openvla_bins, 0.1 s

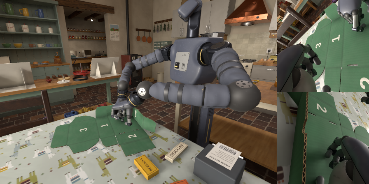R -92 175 883, 1 96 29, -6 29 -95, 26, tips 16 19 106, 16 75 107, 6 44 74, -10 40 66, -22 39 60. L -83 147 662, -19 96 22, 80 28 -54, 30, tips 16 -16 107, 16 -78 108, 6 -43 74, -10 -40 66, -22 -39 59. Base. Camera 433, -1 -95 -30

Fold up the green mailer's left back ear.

128 128 128 128 128 128 89 128 128 128 128 128 128 128 128 128 128 128 128 128 128 128 113 134 119 127 123 133 87 128 128 127 128 129 127 128 128 128 128 128 128 128 128 128 128 128 128
